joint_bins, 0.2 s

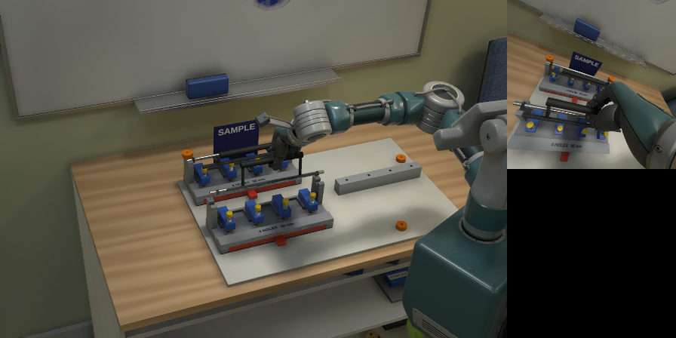R joints 98 31 -88 102 59 -96 109, 598 -53 195, 12 16 -98, 79 -61 0, 0, tips 15 43 123, 24 52 126, 6 49 124, -10 43 56, -22 42 51. Torso joints 567. Camera -320 953 1197, 56 -57 -60, -69 -72 4

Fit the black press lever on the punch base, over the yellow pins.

126 127 126 127 125 129 127 0 128 128 128 128 128 128 128 128 128 128 128 128 128 128 128 128
